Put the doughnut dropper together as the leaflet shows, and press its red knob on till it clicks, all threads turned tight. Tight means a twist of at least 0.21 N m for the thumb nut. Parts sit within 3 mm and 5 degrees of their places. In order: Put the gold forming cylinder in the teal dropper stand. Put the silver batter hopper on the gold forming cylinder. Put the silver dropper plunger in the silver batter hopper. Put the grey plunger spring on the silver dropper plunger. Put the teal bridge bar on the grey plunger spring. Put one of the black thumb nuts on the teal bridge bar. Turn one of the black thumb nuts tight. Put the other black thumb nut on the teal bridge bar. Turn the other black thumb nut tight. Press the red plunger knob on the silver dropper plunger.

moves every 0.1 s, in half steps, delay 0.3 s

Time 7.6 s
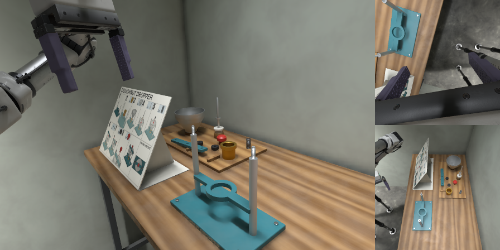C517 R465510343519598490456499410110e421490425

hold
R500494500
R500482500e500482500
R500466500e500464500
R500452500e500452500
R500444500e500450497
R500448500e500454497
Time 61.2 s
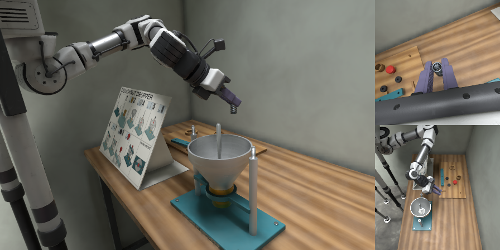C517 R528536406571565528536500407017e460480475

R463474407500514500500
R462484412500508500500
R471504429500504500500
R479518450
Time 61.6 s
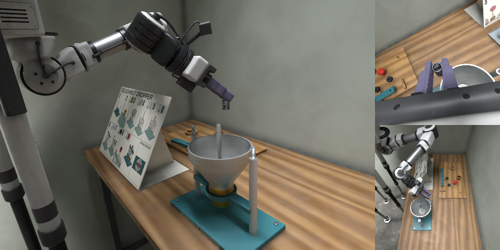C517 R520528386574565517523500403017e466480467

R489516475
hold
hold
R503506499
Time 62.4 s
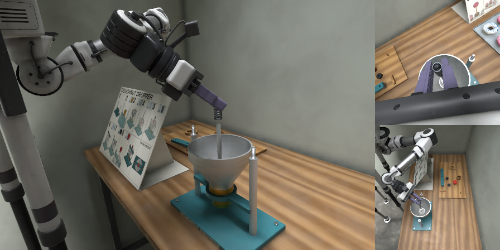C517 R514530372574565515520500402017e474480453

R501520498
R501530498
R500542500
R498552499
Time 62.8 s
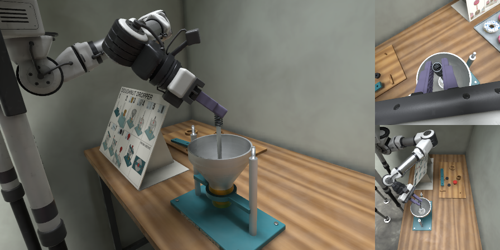C517 R514534372574565515520500402017e474481453

R498556499
R500556500
R499554502
R499546502
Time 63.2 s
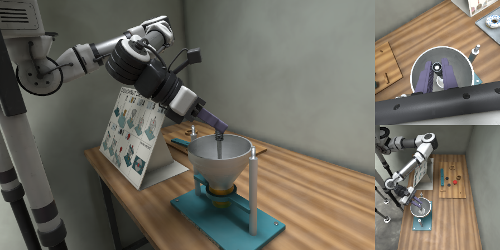C517 R514543372574565515520500402017e476485452

R498536499
R500520500
R500506500
hold
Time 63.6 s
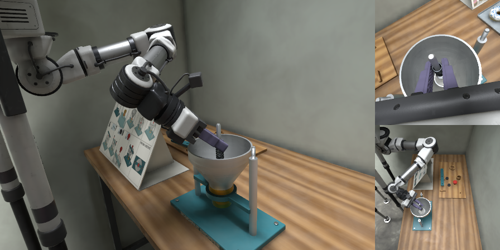C517 R514554372574565515520500402017e478491450

hold
R500502500502500501531
hold
hold
hold
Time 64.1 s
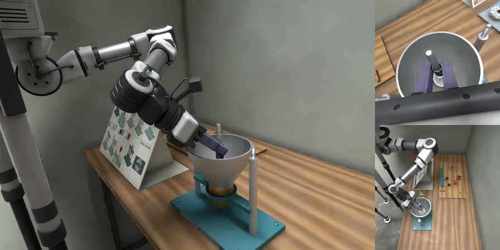C517 R514555372575565515520500402017e479492450

hold
hold
hold
hold
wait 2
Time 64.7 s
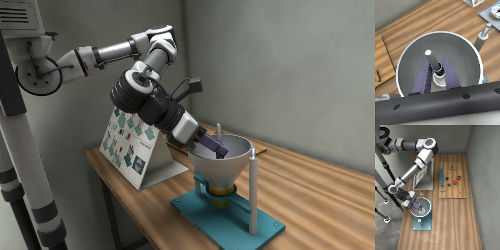C517 R514555372574565516520501402029e479492449

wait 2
R483484497
R465468495
R454452498500496500500
R457442509500490500500e493462496
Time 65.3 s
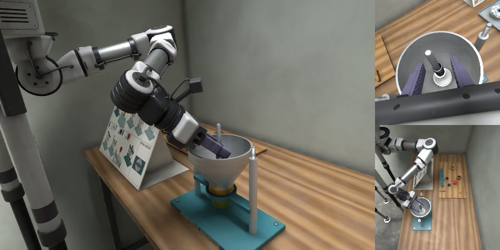C517 R514555372574565516520501402048e479492450

R470432534499480502500e478428505
R485424559499472502500e466424526
R497424578499466502500e462444540
R506428587501464503500e461464549
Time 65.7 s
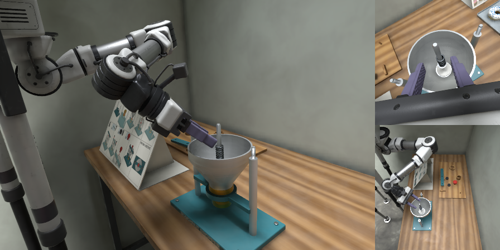C517 R506546372574565518523500403048e478487449

R512434592501462503500
R513438594499462502500
R513442599499462502500
R513446602499462502500
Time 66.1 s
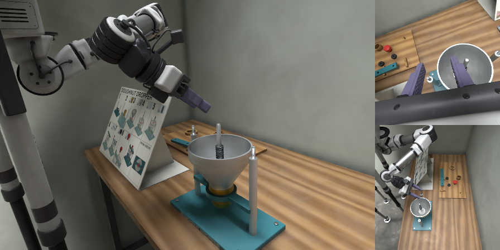C517 R504530387567566533544500410048e470475456

R511452602499462502500
R507456605499462502500
R503462607499462502500
R498470608499462502500
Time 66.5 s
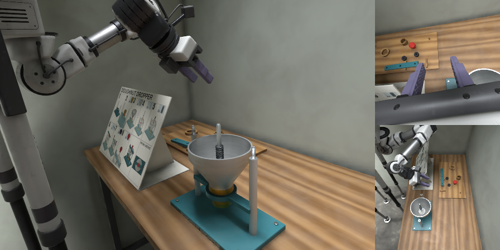C517 R507518407555568549567500426048e461471468

R492482610499464502500
R488496612500464500500
R483514609500462500500e448496536
R480532603500462500500e455500531
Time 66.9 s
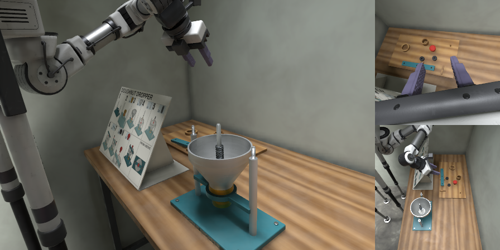C517 R508510430538569561585500447048e451468478

R478552590500462500500e469514528
R477572577499464502500e479510520
R477586561499464502500e490506508
R478594548500462500500e506522509
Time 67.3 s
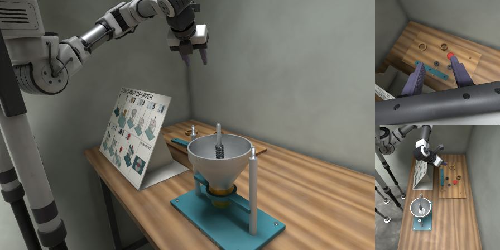C517 R505512453520570569596500471048e440468486

R479602534498462499500e517540510
R482606526497464501500e523530500
R482606522499464502500e527532498
R482606517500464500500e532534494
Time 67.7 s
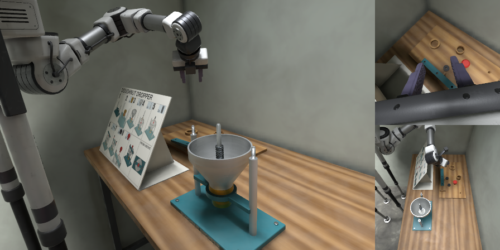C517 R500529467501570571600500498048e438472489

R482608515498464499500e532538494
R483608513498464499500e530546497
R482606510498464499500e530542493
R482600510498468499500e524544496
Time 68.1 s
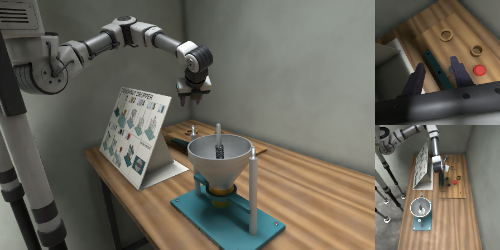C517 R496552472482571568597500525048e444479489

R485582510498476499500e516548500
R488564509498482499500e506540506
R494534506
R499512502
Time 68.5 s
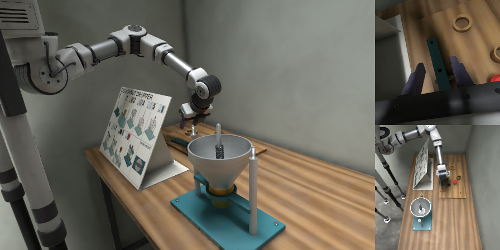C517 R493574475466571561587500549048e450488487

R501500498
hold
hold
hold
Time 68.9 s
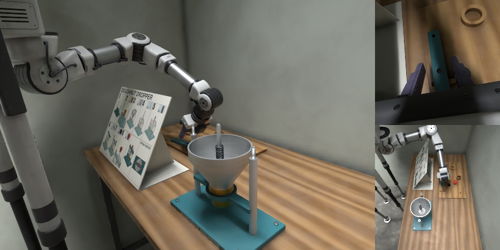C517 R491583476461572558583500556048e451494488

R497516501
R493534503
R492542505
R493538508
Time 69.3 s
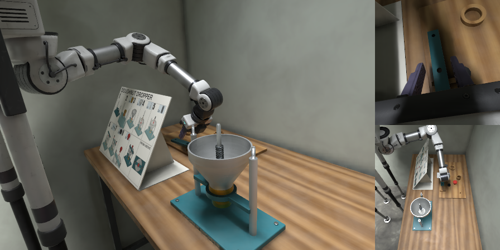C517 R491583476461572558583500556048e451494488

R495524504
hold
hold
R500500500
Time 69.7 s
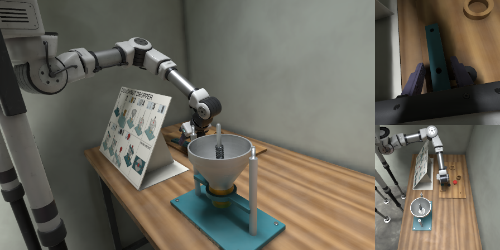C517 R490591477461572558583500556048e452498488

R500500500500498500460
R500500500500498500460
R500500500500500500460
hold
R499500502500500500465
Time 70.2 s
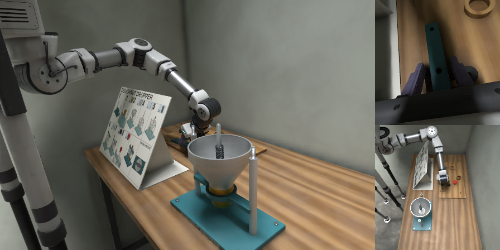C517 R490591477461572558583500556048e452499488

hold
hold
hold
hold
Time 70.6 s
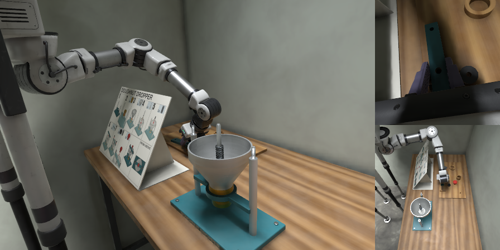C517 R490591477461572557583500556030e452499488

hold
R500476500
R503448499
R504418498
R505402496
R509392494
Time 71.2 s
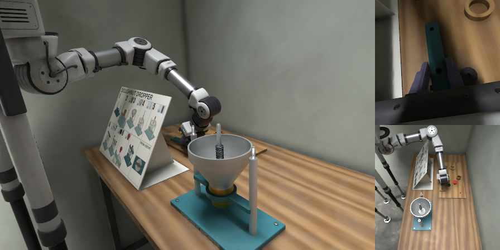C517 R489588478461572557583500556030e451498488

R512390488
R515392483500502500500
R514396480502508501500
R516408477502520501500
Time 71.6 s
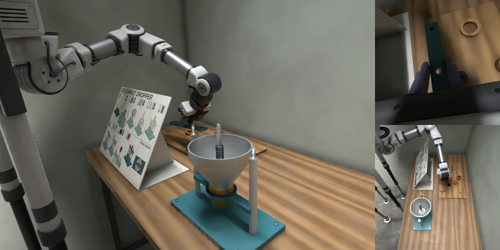C517 R491568476461572557583500556030e448486488

R519422476502532501500
R524432472502546501500
R525436466502558501500
R526440457502564501500e479476499
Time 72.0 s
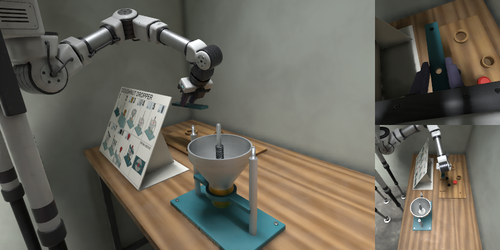C517 R494547472467572561588500547030e445473485

R528446449501566498500e480494509
R530456443501566498500e486498508
R531462437503564499500e494508510
R529468429503564499500e499514509
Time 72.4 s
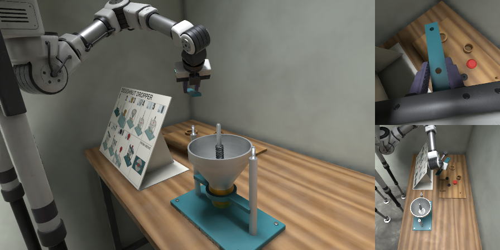C517 R499534463495571570600500507030e442464482

R528476426501564498500e498510508
R528482423501566498500e502528515
R527486420501566498500e504534516
R525492419501566498500
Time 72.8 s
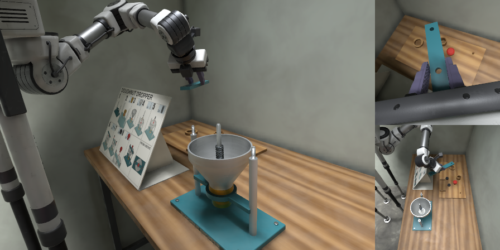C517 R506527449529570566592500460030e440466484

R523494416501564498500e507536516
R521496415501564498500e511552521
R521500415499566497500e506548518
R519502414499566497500
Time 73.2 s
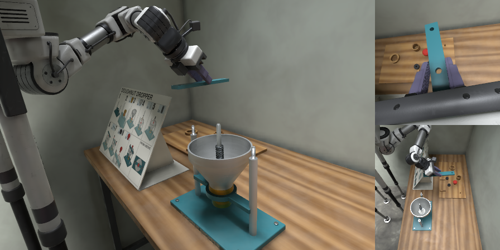C517 R511524432556569546563500422030e440471487

R518500413499566497500
R516502412499566497500
R513504412499566497500
R511506413498566499500
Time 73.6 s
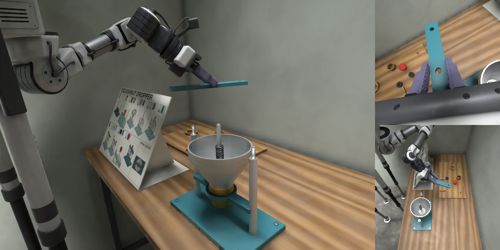C517 R515524414572568515520500402030e442480490

R509510412498566499500
R508514414498566499500
R507520415498566499500
R503526425498564499500
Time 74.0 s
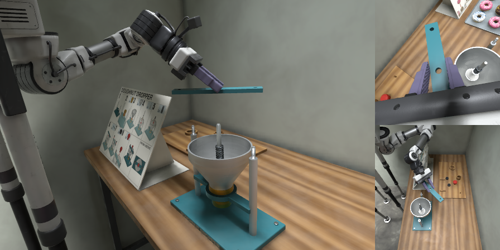C517 R517525395571567479472500404030e443487492

R501530437498560499500
R500530453497548501500e516528493
R501526468497534501500
R500516484498518499500
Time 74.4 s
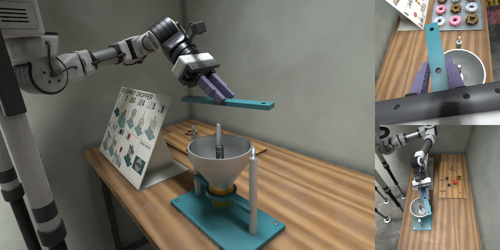C517 R518530378555566449431501427030e447495491

hold
hold
hold
R482504487
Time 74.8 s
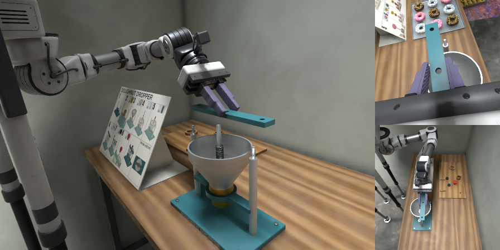C517 R518534372543565438418500443030e450501489

R466506475
R472506481501500498500
R490508494
R500510500
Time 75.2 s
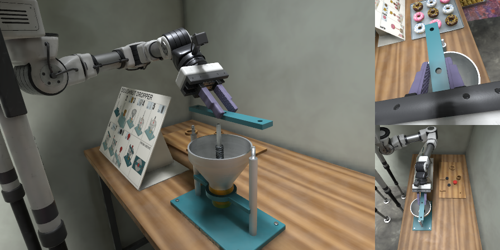C517 R516535371543565438418500443030e450501489

R500510500
R500512500
R500514500
R501516503
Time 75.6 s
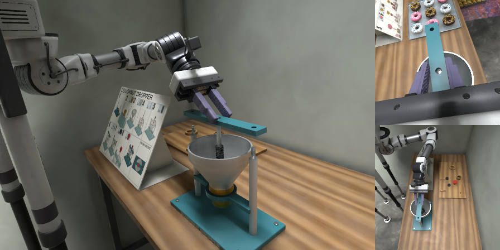C517 R513537369544565438418501443030e451501489

R501518503
R499518502
R500516500
R500514500
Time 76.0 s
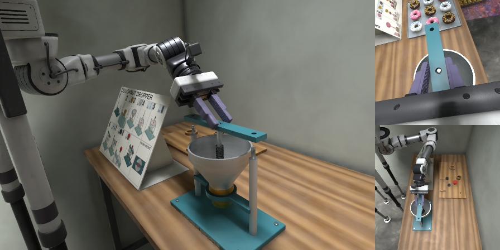C517 R513540369544565438418501443030e451502489

R500514500
R500516500
R500518500
R500518500
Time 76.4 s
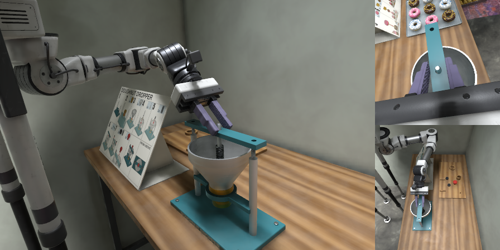C517 R513543369543565438418501443030e451505489

R500518500
R500516500
R499512502
R501506503
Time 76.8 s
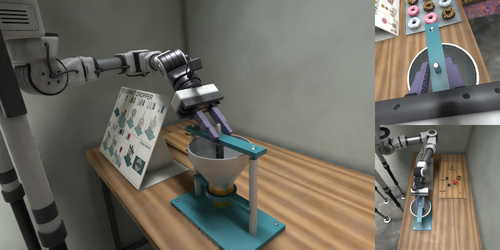C517 R513547369543565438418501443030e451507489

hold
hold
R500500500500500500516
hold
